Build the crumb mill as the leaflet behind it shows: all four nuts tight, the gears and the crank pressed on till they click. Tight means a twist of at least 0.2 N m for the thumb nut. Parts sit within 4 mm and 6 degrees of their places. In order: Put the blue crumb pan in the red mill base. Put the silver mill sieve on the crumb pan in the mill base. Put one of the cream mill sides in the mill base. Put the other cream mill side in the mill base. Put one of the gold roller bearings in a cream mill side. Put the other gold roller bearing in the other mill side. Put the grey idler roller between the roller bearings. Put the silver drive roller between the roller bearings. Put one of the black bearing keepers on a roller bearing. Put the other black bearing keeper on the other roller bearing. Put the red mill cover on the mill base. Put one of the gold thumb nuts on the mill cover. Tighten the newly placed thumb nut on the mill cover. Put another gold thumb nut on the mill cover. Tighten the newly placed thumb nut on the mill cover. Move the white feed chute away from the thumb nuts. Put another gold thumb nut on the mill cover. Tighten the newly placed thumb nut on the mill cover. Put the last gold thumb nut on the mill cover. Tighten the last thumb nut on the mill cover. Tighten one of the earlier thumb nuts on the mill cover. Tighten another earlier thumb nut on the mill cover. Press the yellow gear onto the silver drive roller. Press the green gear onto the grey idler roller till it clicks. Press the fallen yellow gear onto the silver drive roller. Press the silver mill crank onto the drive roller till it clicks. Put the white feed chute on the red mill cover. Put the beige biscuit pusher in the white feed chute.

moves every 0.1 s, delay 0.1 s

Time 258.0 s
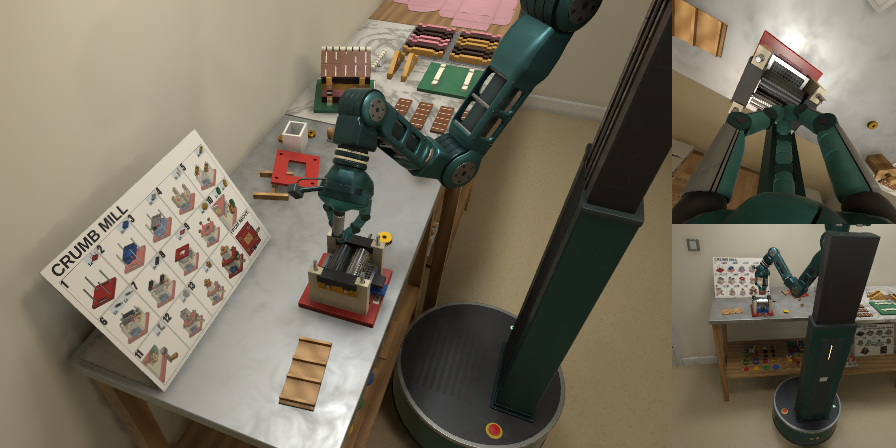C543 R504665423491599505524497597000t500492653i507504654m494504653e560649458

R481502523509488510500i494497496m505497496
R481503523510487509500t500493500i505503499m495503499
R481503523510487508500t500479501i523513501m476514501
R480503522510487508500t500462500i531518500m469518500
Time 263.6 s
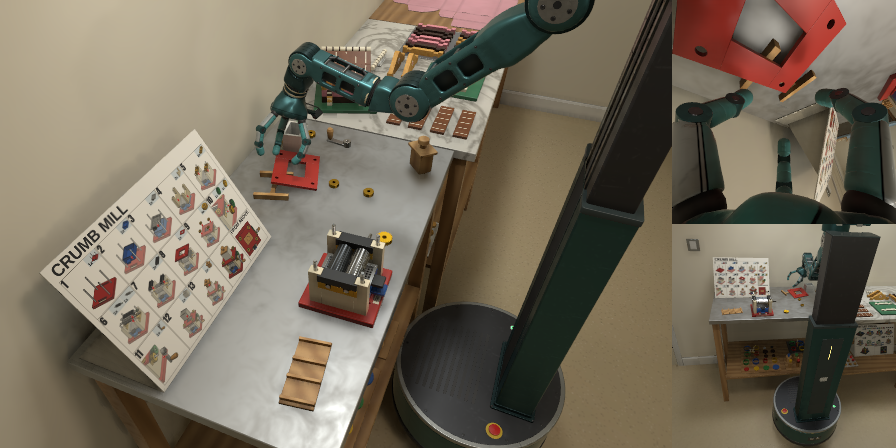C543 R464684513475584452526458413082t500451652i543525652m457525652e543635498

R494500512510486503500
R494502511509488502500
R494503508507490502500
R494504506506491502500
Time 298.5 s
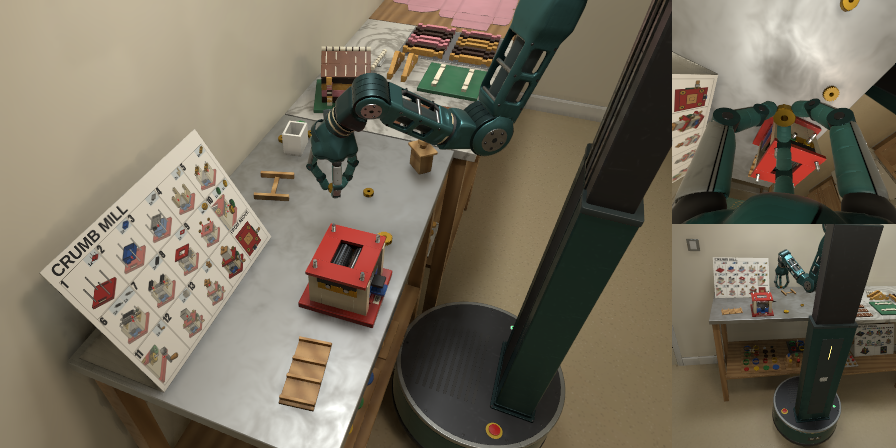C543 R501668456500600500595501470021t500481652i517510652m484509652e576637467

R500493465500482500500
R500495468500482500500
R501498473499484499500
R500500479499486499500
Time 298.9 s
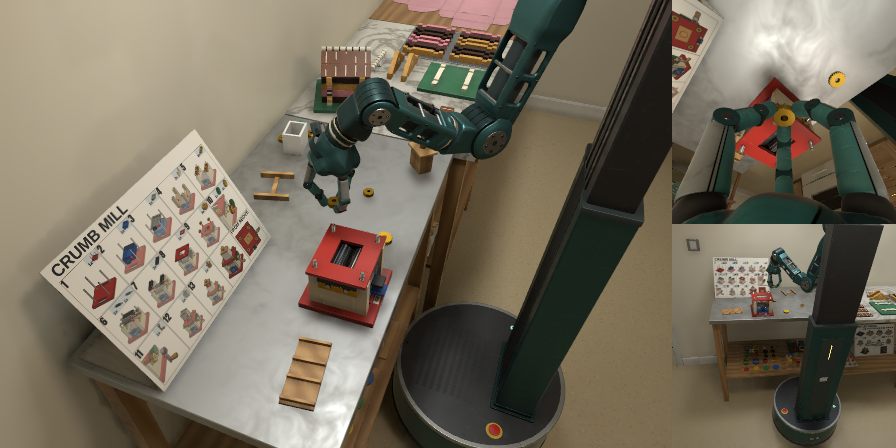C543 R501665441500600501600500497021t500481652i517510652m484509652e574636463

R500502486499488500500
R500504491499489500500
R501505495500491500500
R500504498500494500500
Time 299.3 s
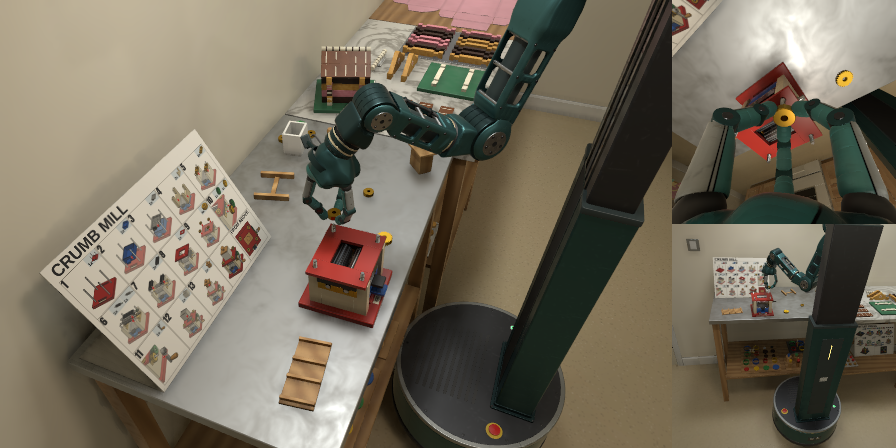C543 R501667435500600500599500515021t500481652i517510652m484509652e574636463

hold
hold
hold
hold
hold
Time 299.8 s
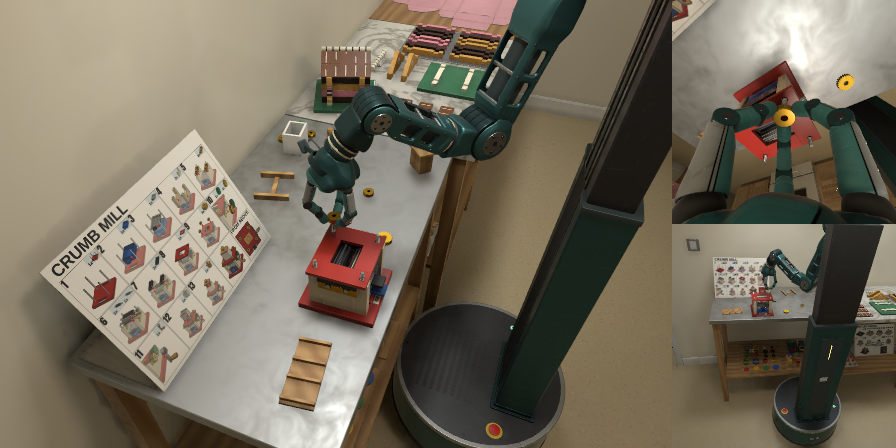C543 R501667435500600500598500518021t500481652i517510652m484509652e574636463

R501504501
R501507501500500501500
R500506501
R500504500
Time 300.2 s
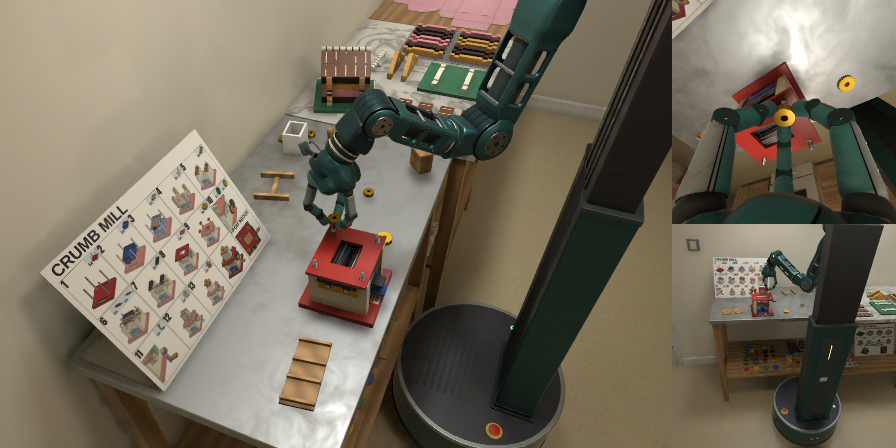C543 R501670435499600500598501518021t500481652i517510652m484509652e575636463

R500504500
R500503500
R501502500
hold
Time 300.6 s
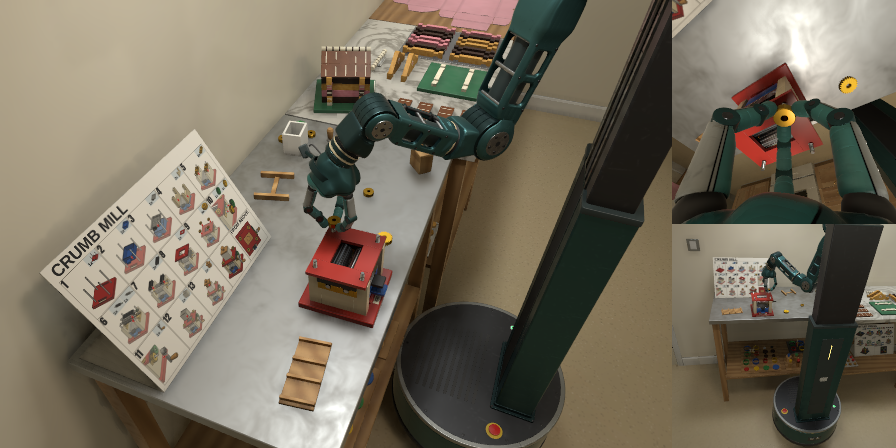C543 R501671435499600500598501518021t500481652i517510652m484509652e576637464

hold
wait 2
R500503500t500509495i491493495m509494495
R500506500
R501507500
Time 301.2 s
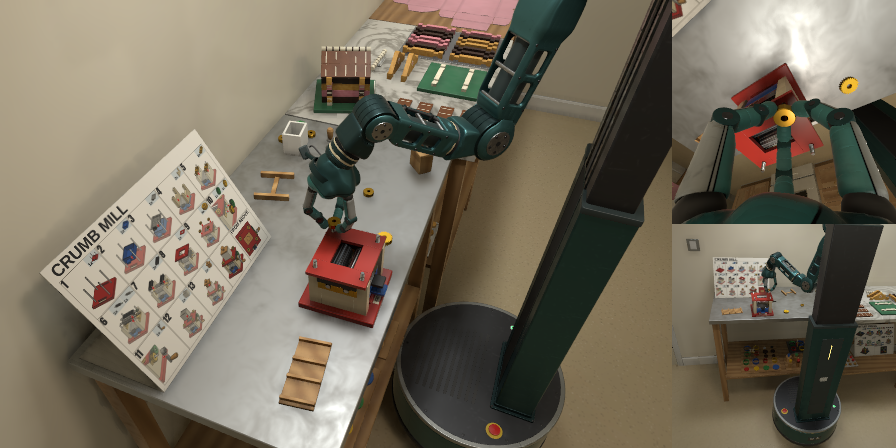C543 R501672435499600500598501518021t500482652i517510652m484509652e576637464

R501506500
hold
R501501500
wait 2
R501500500500513500500i491493496m509494496
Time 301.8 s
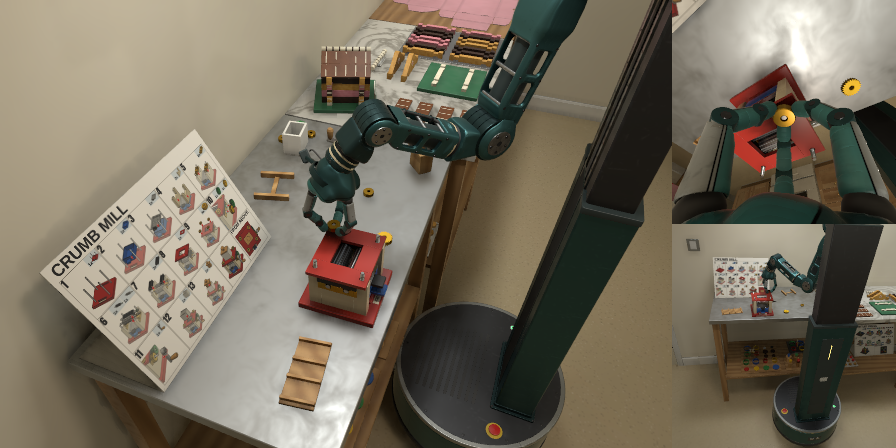C543 R501674435499600500598501518021t500481652i517510652m484509652e576637464

R501500500500526500500i491493496m509494496
R501501500500531500500i491493496m509494496
R501501500500531500500t500509496i491493495m509494495
R501500500500531499500i491493495m509494495
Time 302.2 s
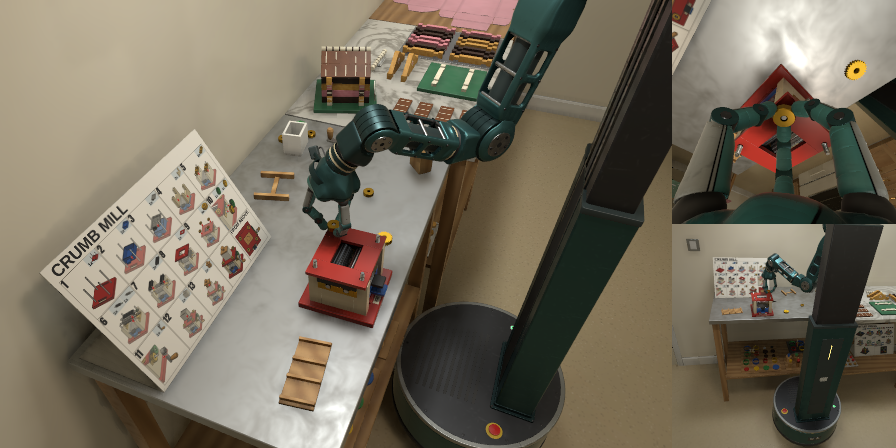C543 R501674435499600500598501482021t500481652i517510652m484509652e575636461

R501500499500532499500i491493495m509494495
R500501499501532500500i491493496m509493496
R500500500501532500500i491493496m509494496
R501500500500532500500i491493496m509493496
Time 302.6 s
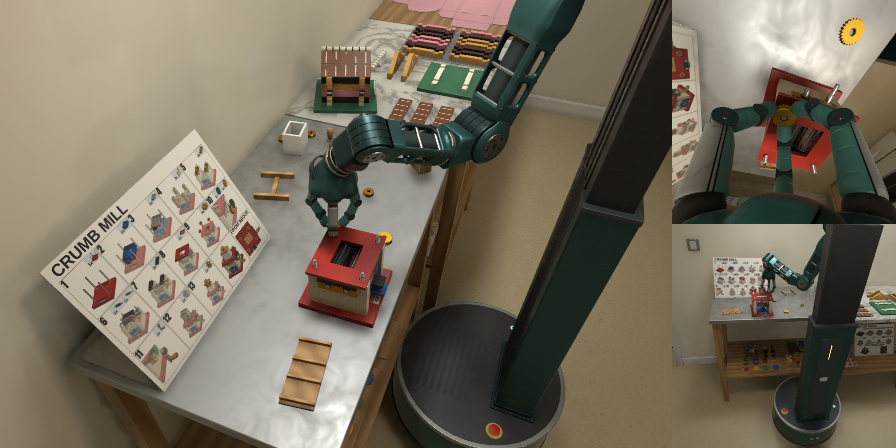C543 R501674435500600500580500439021t500481652i517510652m484509652e569633456

R500501499500531500500i491493495m509493495
R500500499501531499500i492493495m509493495
R500500500500529499500i491493495m509493495
R500500500500518500500i491493495m509493495
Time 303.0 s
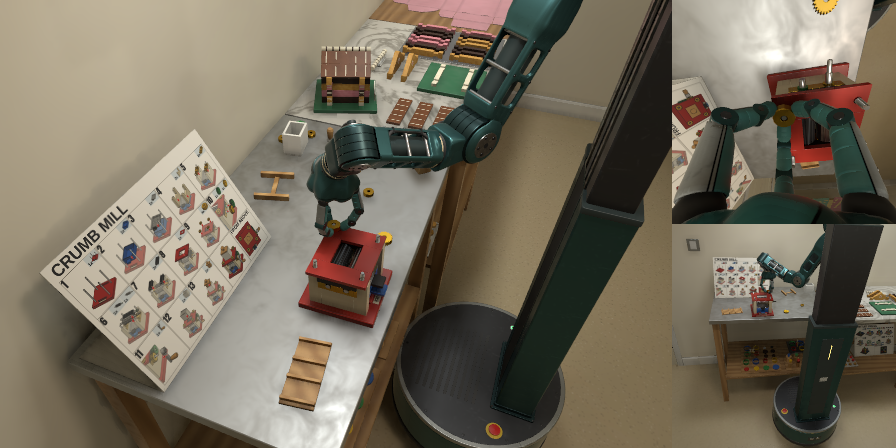C543 R501674435500600500543500410021t500481652i517510652m484509652e563630452

Ri491493495m509493495
Ri491493495m509493495
R500500500500500500500i491493495m509493495
Rt500506498i495495497m506495497
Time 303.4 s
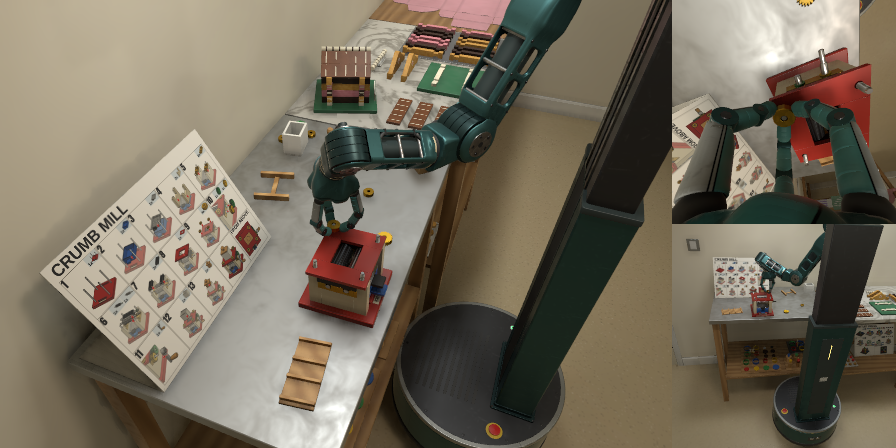C543 R501674435500600500534500406021t500481652i517510652m484509652e563630452

R500500500500498500500t500502499i498498499m502498499
R501501500500494500500t500499500i501500500m499500500
R501501500500479500500t500499500
R501501500500464500500t500498500i501501500m499501500
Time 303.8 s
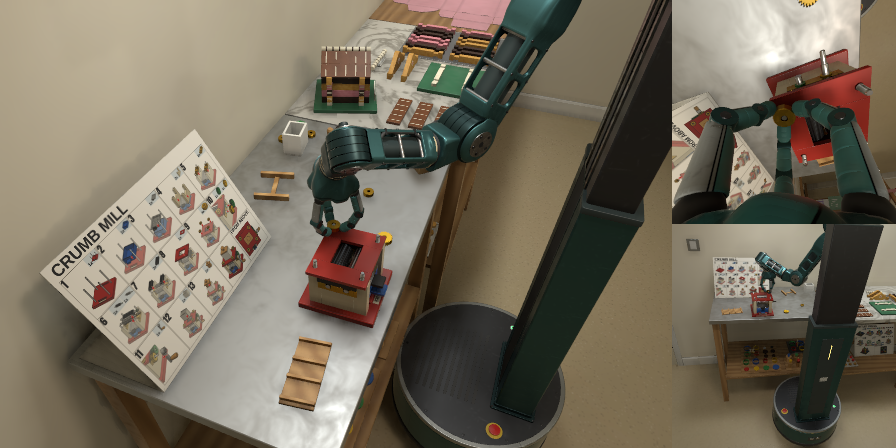C543 R501674435500600500541500409024t500480652i518510652m483510652e565631453

R500500500500455500500t500498500i502501500m498501500
R500500500500452500500t500497500i503502500m497502500
R500500501500452500500
R500500501500452500500t500502500i498499500m502499500
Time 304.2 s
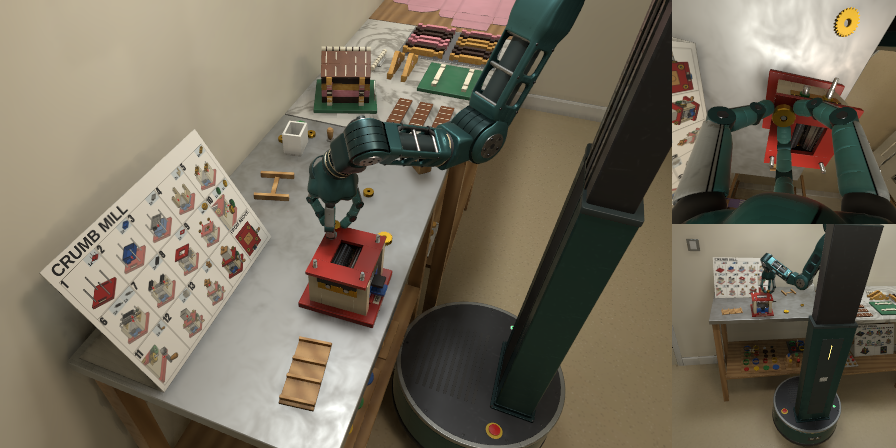C543 R501674435500600500589500455030t500477652i520512652m480511652e573635459

R500500501499452500500t500505500i496498500m504498500
R500500501499458501500
R500500501500492501500t500502500i496498500m504498500
R501500500500529500500t500502499i497498499m503498499
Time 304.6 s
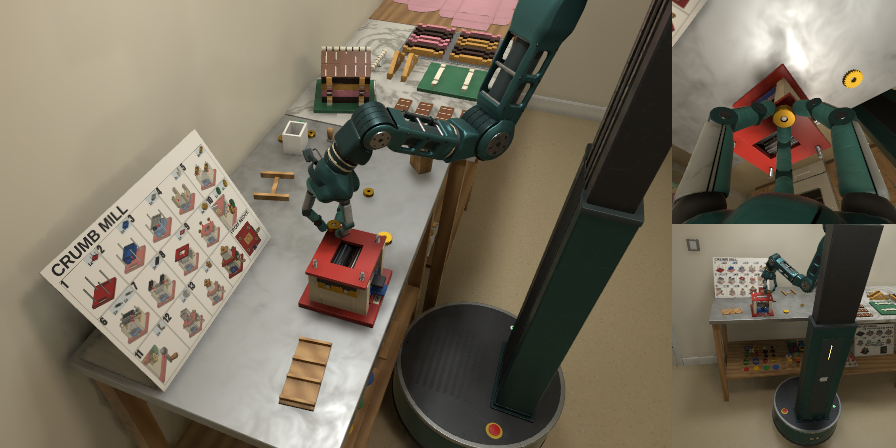C543 R501674435500600500599500515025t500480653i518510653m482510653e576637463

R501500500500546500500t500506497i493496496m509495495
R500500500500549500500t500511495i489494494m513492493
R499500500500549500500t500511495i489493494m513492493
R499499500500549500500
